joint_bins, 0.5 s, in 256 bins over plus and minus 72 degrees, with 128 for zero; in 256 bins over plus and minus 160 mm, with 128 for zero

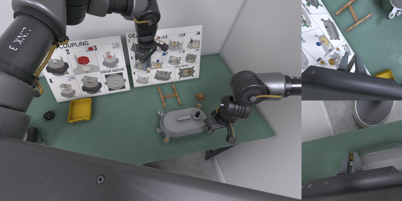R joints 85 32 -111 123 -72 -17 156, 396 -215 76, 0 0 -100, -39 92 0, 12. L joints 103 5 -126 68 -61 25 -137, 627 132 182, 0 0 -100, -93 37 0, 20. Torso joints 845. Base. Head 11 57. Camera 119 13 677, 53 10 -84, 19 -98 0

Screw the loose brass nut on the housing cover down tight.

128 128 128 128 128 128 128 63 128 128 128 128 128 128 128 46 128 128 128 128 128 128
